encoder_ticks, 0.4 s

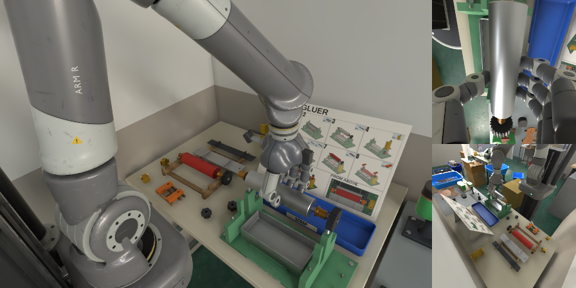R joints -9 4 -28 132 -9 48 -37, 424 -114 1055, 5 -1 -100, 100 5 5, 41, tips 0 -33 175, 30 32 178, 0 32 178, -30 32 178. Torso joints 816. Base. Camera 21 -365 1518, 53 64 -55, 72 -68 -10
1943,2097,1733,3549,1947,2599,1629,41,0,-33,175,30,32,178,0,32,178,-30,32,178,816,0,0,2048

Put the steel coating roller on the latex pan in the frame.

1978,2148,1725,3563,1994,2566,1568,27,0,-8,167,30,17,174,0,18,174,-30,17,174,817,0,0,2048
